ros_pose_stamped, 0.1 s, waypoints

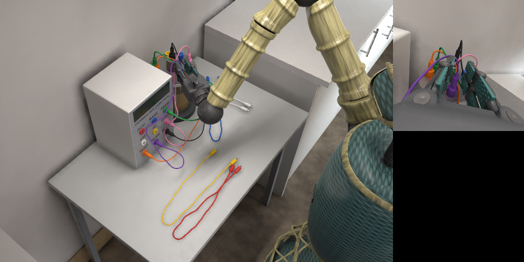R 748 -280 276, 68 -73 4, -73 -68 -1, 26. Base. Camera 357 805 1283, 19 -62 -76, -95 -31 2
pose: {position: {x: 0.7476, y: -0.2796, z: 0.2764}, orientation: {x: 0.636, y: -0.279, z: 0.661, w: 0.285}}
gripper: {position: 0.0263}
base: {forward: 0.0000, left: 0.0000, turn_left: 0.000}

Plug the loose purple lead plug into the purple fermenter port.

pose: {position: {x: 0.7139, y: -0.2477, z: 0.2767}, orientation: {x: 0.637, y: -0.279, z: 0.661, w: 0.283}}
gripper: {position: 0.0257}
base: {forward: 0.0001, left: 0.0000, turn_left: 0.001}
